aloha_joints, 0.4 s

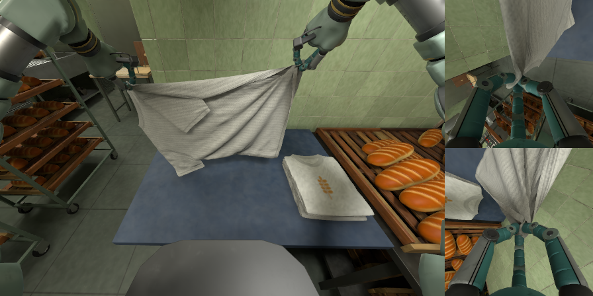R joints 112 37 -69 82 120 -125 86, 625 -250 534, 59 0 -81, 81 0 59, 4, tips 0 -6 147, 8 8 147, -10 7 146. L joints 101 46 -63 88 114 -120 102, 627 321 470, 58 0 -81, -74 -42 -53, 1, tips 0 4 147, 13 -8 147, -4 -5 149. Torso joints 411. Base. Head 0 42. Camera 111 1 652, 74 0 -67, 0 -100 0
[1.769, 0.810, -1.105, 1.532, 1.988, -2.093, 1.777, 0.01, 0.000, 0.004, 0.147, 0.013, -0.008, 0.147, -0.004, -0.005, 0.149, 1.955, 0.641, -1.210, 1.434, 2.098, -2.174, 1.501, 0.03, 0.000, -0.006, 0.147, 0.008, 0.008, 0.147, -0.010, 0.007, 0.146, 0.411, 0.000, 0.000, 0.000, 0.000, 0.735]

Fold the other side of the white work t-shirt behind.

[1.769, 0.811, -1.105, 1.532, 1.988, -2.093, 1.777, 0.12, 0.000, -0.015, 0.136, -0.008, 0.005, 0.133, 0.021, 0.012, 0.129, 1.956, 0.643, -1.210, 1.435, 2.098, -2.174, 1.501, 0.06, 0.000, 0.012, 0.137, -0.011, -0.007, 0.132, 0.009, -0.005, 0.133, 0.411, 0.000, 0.000, 0.000, 0.000, 0.735]
